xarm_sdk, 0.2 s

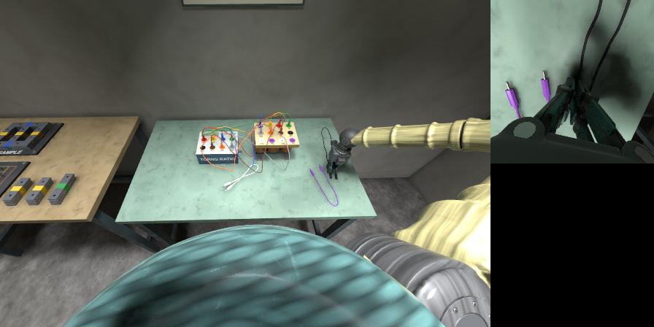R 538 -619 17, 0 0 -100, -42 -91 0, 5. Base. Head -16 53. Camera 120 -22 810, 58 -17 -80, -28 -96 0
arm.set_servo_cartesian([538.1, -618.5, 17.0, -179.9, 0.0, -25.0])
arm.set_gripper_position(41)
base.move(0.0, 0.0, 0.0)
head.move(-16.0, 53.0)

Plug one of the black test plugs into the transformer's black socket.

arm.set_servo_cartesian([537.3, -618.6, 13.5, -179.9, 0.0, -24.8])
arm.set_gripper_position(1)
head.move(-15.9, 52.9)
